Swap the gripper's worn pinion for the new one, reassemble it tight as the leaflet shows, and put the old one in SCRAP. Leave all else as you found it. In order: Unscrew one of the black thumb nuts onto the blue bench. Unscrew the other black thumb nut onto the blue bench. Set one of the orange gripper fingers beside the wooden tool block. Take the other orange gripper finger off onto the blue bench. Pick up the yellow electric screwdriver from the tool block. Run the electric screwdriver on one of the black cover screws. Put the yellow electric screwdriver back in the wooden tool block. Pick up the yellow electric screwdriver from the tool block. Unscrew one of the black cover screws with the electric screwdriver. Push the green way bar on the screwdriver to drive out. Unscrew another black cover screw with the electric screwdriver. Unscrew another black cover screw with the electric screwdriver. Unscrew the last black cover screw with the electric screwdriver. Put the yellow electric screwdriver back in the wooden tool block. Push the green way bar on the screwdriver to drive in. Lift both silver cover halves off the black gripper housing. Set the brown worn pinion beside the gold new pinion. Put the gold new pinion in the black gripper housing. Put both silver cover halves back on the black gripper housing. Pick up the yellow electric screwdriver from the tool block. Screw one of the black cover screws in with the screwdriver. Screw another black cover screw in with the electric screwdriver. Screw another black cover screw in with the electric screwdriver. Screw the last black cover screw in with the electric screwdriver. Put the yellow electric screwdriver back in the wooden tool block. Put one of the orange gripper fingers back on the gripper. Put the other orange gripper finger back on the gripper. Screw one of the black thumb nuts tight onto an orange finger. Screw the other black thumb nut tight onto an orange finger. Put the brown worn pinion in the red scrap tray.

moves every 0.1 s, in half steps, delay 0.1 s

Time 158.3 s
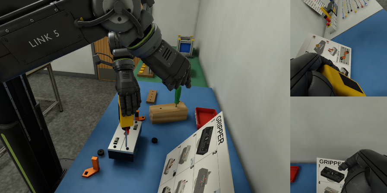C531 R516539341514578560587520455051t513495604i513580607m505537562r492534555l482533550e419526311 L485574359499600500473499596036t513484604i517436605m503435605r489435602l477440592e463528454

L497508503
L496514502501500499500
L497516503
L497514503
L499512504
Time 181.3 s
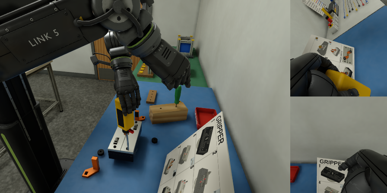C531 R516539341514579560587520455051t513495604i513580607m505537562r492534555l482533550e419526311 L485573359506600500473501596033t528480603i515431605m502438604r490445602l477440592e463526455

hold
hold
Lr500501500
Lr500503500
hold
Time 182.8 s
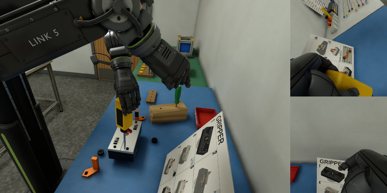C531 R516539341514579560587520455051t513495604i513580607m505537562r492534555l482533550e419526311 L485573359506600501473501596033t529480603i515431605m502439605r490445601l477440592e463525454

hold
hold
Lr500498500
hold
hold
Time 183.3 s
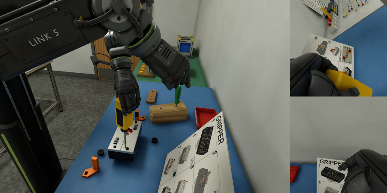C531 R516539341514579560587520455051t513495604i513580607m505537562r492534555l482533550e419526311 L485573359505600501473500596033t529480603i515431605m502439605r490444602l477440592e463525454

Lt494473491r500502499
hold
hold
hold
hold
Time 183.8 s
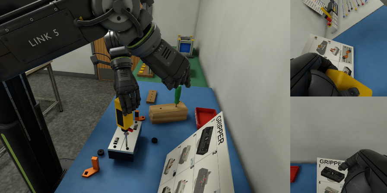C531 R516539341514579560587520455051t513495604i513580607m505537562r492534555l482533550e419526311 L485573359505600501473500596033t529480603i515431605m502439605r490444601l477440592e463525454

hold
hold
hold
hold
hold
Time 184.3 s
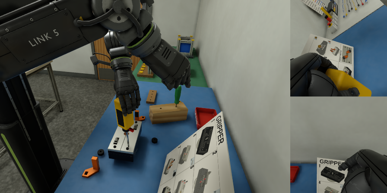C531 R516539341514579560587520455051t513495604i513580607m505537562r492534555l482533550e419526311 L485573359506600501473500596033t529480603i515431605m502439604r490445601l477440592e463526454

hold
hold
hold
Lt493472491
hold
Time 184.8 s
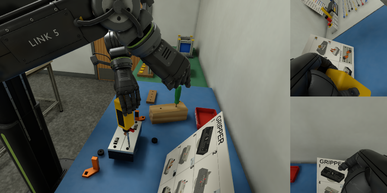C531 R516539341514579560587520455051t513495604i513580607m505537562r492534555l482533550e419526311 L485573359506600501473501596033t529480603i515431605m502439604r490445601l477440592e463526454

hold
hold
hold
hold
hold
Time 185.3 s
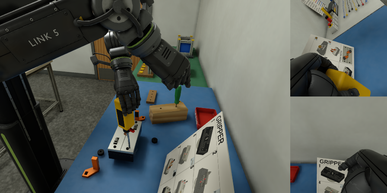C531 R516539341514579560587520455051t513495604i513580607m505537562r492534555l482533550e419526311 L485573359506600501473501596033t528480603i515431605m502439604r490445601l477440592e463526455

hold
hold
hold
hold
hold
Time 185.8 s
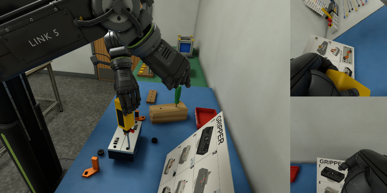C531 R516539341514579560587520455051t513495604i513580607m505537562r492534555l482533550e419526311 L485573359506600500473501596033t528481603i515431605m502439604r490445601l477440592e463526455

hold
hold
hold
hold
hold
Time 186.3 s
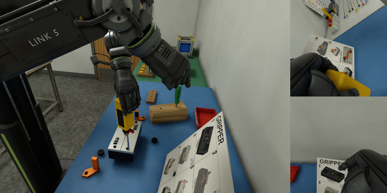C531 R516539341514579560587520455051t513495604i513580607m505537562r492534555l482533550e419526311 L485573359506600500473501596033t528481603i515431605m502439604r490445601l477440592e463526455

hold
hold
hold
hold
hold
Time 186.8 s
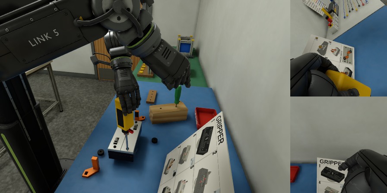C531 R516539341514579560587520455051t513495604i513580607m505537562r492534555l482533550e419526311 L485573359506600500473501596033t528481603i515432605m502439604r490445601l477440592e463526455

hold
hold
hold
Lt495471490
hold
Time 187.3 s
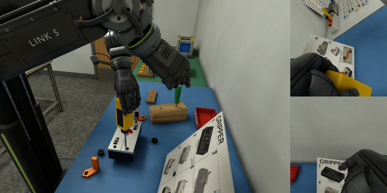C531 R516539341514579560587520455051t513495604i513580607m505537562r492534555l482533550e419526311 L485573359506600501473501596033t528481603i515432605m502438604r490445601l477440592e463526455

hold
hold
hold
hold
hold
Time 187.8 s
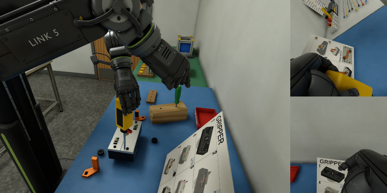C531 R516539341514579560587520455051t513495604i513580607m505537562r492534555l482533550e419526311 L485573359506600501473501596033t528480603i515431605m502438605r490445601l477440592e463525454

hold
hold
hold
L499482504
R498502509 L501456508500498500500
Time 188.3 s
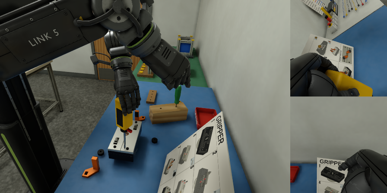C531 R516539341514579560587520455051t513495604i513580607m505537562r492534555l482533550e419526311 L485573359505600501473500596033t529480603i515431605m502438605r490445601l477440592e463525454

R487516542 L509442532492494503500
R472534580 L517444566484490509500
R460546611 L529460603473486516500e517510619
R459550624 L537472630464484522500e507530648
R459554627 L544482643462482525500e494540658
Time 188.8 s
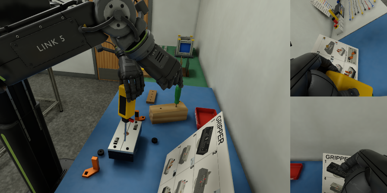C531 R513544351514579560587519454051t513495604i513580607m505537562r492534555l482533550e418529311 L488564367501600494468506595033t528480603i515431605m502438605r490445601l477440592e466523466

R461558623 L545486645460480526500e478548654
R459556621501500501500 L545488642460480526500e466548641
R458556620 L544488640460480526500e455544632
R459556621 L544488643460480526500
R462552616e534532543 L541488638462482525500
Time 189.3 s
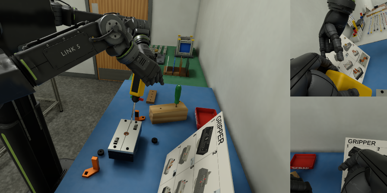C531 R505556378514579560587520454051t513495604i513580607m505537562r492534555l482533550e421536315 L498560397486592464452526584033t528480603i515432605m502438605r489445601l477440592e461533500

R472534582e526520534 L528492597474486517500
L514496550t496471489
R492506509
L499498499499500501500
hold
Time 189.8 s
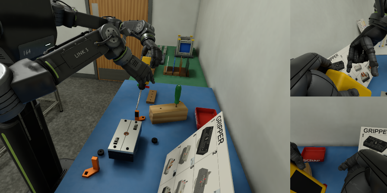C531 R500564395514579560587520454051t513495604i513580607m505537562r492534555l482533550e426540320 L504559415480582447441534574033t528481603i515432605m502438605r489445601l477440592e453538513

hold
hold
hold
L497496500
L498496496
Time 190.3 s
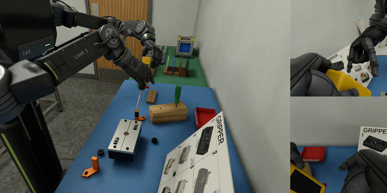C531 R500564394514579560587520454051t513495604i513580607m505537562r492534555l482533550e426540320 L503559415480582447441534574033t528481603i515432605m502438605r489445601l477440592e453538514

L498498493
hold
R497498500 L497498497t497471489
hold
hold
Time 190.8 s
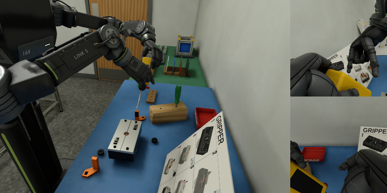C531 R500564394514579560587520454051t513495604i513580607m505537562r492534555l482533550e426540320 L504559414480582447442534574033t528481603i515432605m502438605r489445601l477440592e453538513

L516506515511520488500
L534516528523538477500
L548522537532552470500
L551524539535556467500
L551522539535558467500
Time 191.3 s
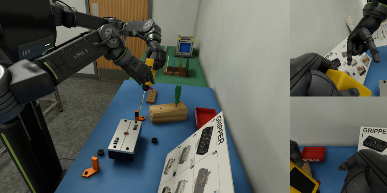C531 R500564394514579560587520454051t513495604i513580607m505537562r492534555l482533550e426540320 L509562418480589460459530586033t529480603i515432605m502438605r489445601l477440592e456538508

L548524540535558467500
L543524539535556467500e531458423
L540524536533554465500e527450428
L530526529525540474500e521452444
L520528520516524485500e510474458
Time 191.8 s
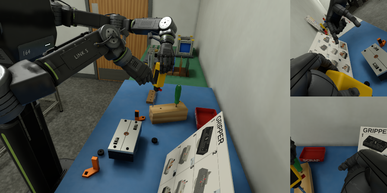C531 R500564394514579560587520454051t513495604i513580607m505537562r492534555l482533550e426540320 L521570428495600492509508599033t529480603i515432605m502439605r489445601l477440592e464530490

L508520512e506488476
hold
L497500503
L497496500501500499500
hold
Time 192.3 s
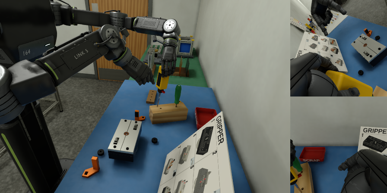C531 R500564394514579560587520454051t513495604i513580607m505537562r492534555l482533550e426540320 L523574431499600497517503599033t530480603i515431605m502439605r489445601l477440592e465528488

L496496499501500496500
L494498500502504489500
L493502502503508481500
L492510501503508481500
L494520500
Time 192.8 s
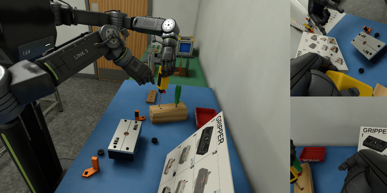C531 R500564394514579560587520454051t513495604i513580607m505537562r492534555l482533550e426540320 L524574430505600499519500598033t530480603i515431605m502439605r489445601l477440592e464528490

L496532499
L497544500t494472490
L497552500
L497556500
L496552502
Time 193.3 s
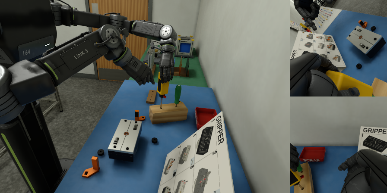C531 R500564394514579560587520454051t513495604i513580607m505537562r492534555l482533550e426540320 L524582430509600499521499598033t530480603i515431605m502439605r489445601l477440592e463532491

L496544502t496479494i500518498m501505499
L496528502t498492499i500506500m500502500
L494516500t500501500i501500500m500499500r500499500l500499500
L496504499t500501500i501499500r500498500l500498500
Lt500501500i500498500m500498500r500497500l500497500
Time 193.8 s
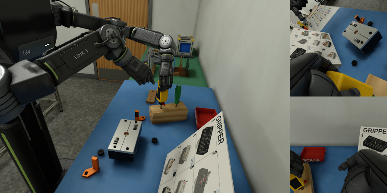C531 R500564394514579560587520454051t513495604i513580607m505537562r492534555l482533550e426540320 L524591431509600499521499598035t530482604i515430606m502438605r489444601l477440592e463537489

L497498500500502500500t500501500i499498500m500497500r500497500l500497500
Lt497507500i500495500m500494500r500493500l500493500
Lt491514501i501490500m501490500r500485501l500487500
Lt488512501i502493500r500486501
Lt488507501i502498500r500490501
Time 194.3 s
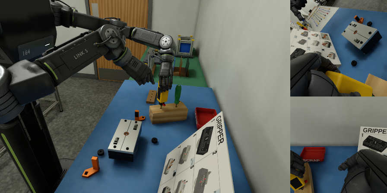C531 R500564394514579560587520454051t513495604i513580607m505537562r492534555l482533550e426540320 L524592430509600499521499598055t524492604i516421606m503429605r489432602l476427592e463537488

Lt492502500i501502500r500496500l500498499
Lt495500500i501503500m500499500
Li500504500
Lt498500500
L494498500500496500500t499501500i500501500m500499500r500499500l500497499
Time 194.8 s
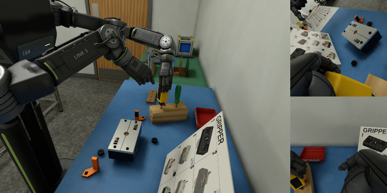C531 R500564394514579560587520454051t513495604i513580607m505537562r492534555l482533550e426540320 L524592430509600499521499598058t514496605i517424606m503426605r489425602l477426592e463537488

L494498500500478503500e500492516
L494500500499458504500r500499500
L494500500498444506500
L494500500496440507500
L494500500496438507500
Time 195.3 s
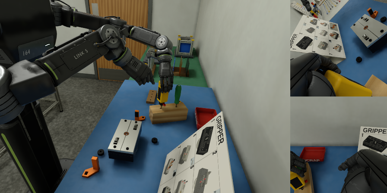C531 R500564394514579560587520454051t513495604i513580607m505537562r492534555l482533550e426540320 L523592430507600501496499600059t513497605i517425606m503425605r489424602l477424591e462536494

L496502499496440507500
L496508499496448507500
L496512499498458506500t500498500i500501500m500503500r500503500l500503500
L496518499499474504500t500492500i500507500m500508500r500508500l500508500
L496520499t500489500i500511500m500512500r500512500l500511500
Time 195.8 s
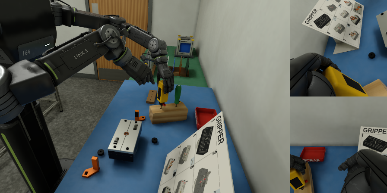C531 R500564394514579560587520454051t513495604i513580607m505537562r492534555l482533550e426540320 L523594430501600500458500591057t513496605i517425606m503427605r489426602l477427592e460534500

L497514500t500489500i500511500m500512500r500512500
Lt500490500i500511500m500506500r500512500l499509499
R497498500 Lt500501500i500504500m500501500r500501500l500504500
Lt500488498i500505499m500503499r500502500l500502500
Lt501474493i500510497m501506498r501503499
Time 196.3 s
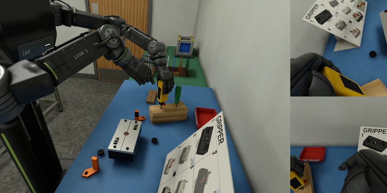C531 R500564394514579560587520454051t513495604i513580607m505537562r492534555l482533550e426540320 L523596430500600500455500589040t513489605i517437606m503437606r489437603l477440592e460535500

Lt502466490i500515496m501508498r501504499
L497500500t502469490m500508497r501505499
Lt502467489i499519495m500512497r500505499l500503500
hold
Lt501468489
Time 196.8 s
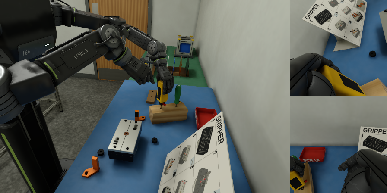C531 R500564394514579560587520454051t513495604i513580607m505537562r492534555l482533550e426540320 L523596430500600500455500590036t514485605i517437605m503437605r489437602l477441592e460535500

hold
hold
L497464500e503476503
R497500497 L497428500
L497396500
L493388499499498501500
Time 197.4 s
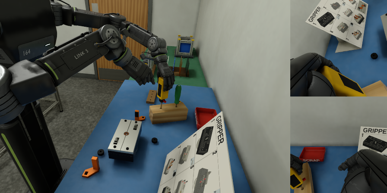C531 R500564394514579560587520454051t513495604i513580607m505537562r492534555l482533550e426540320 L523589430500600500455500590036t514485604i517437605m503437606r489437602l477442592e460532501

L482400487491486508500
L469420472480472517500
L455440460470456524500e495480517
L446452452464448532500t500468489e493484520
L440458447459444534500e491482522
